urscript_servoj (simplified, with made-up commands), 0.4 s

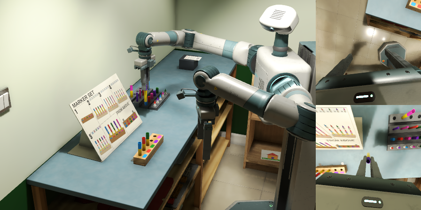R joints 93 45 -81 93 -88 101 -97, 643 -293 996, 0 0 -100, -57 -82 0, 15. L joints 143 74 -123 117 110 -100 41, 445 453 1082, 0 0 -100, 0 -100 0, 128. Torso joints 654. Base. Camera 655 1699 1836, -3 -90 -43, -100 4 0
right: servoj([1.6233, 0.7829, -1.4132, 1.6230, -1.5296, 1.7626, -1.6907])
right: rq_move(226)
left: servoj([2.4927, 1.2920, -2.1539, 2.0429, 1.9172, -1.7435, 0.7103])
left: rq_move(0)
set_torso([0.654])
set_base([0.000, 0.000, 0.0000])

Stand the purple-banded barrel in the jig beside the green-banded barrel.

right: servoj([1.6195, 0.5939, -1.4241, 1.6576, -1.5186, 1.7370, -1.4669])
right: rq_move(255)
left: servoj([2.4973, 1.2899, -2.1510, 2.0392, 1.9224, -1.7492, 0.7094])
set_torso([0.650])
